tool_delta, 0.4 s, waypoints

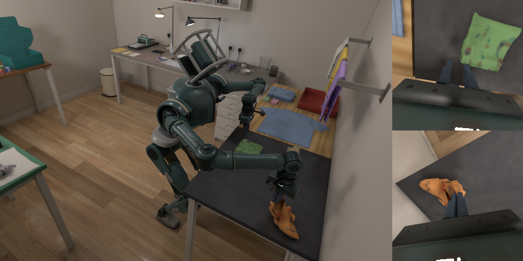R 370 727 594, 0 100 0, -75 0 66, 3. L 350 762 1126, 11 99 -7, -51 0 -86, 27. Base. Camera 1592, 4 57 82, 100 -6 0

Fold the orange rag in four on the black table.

R485516444499500487502 L500500500 B500500500
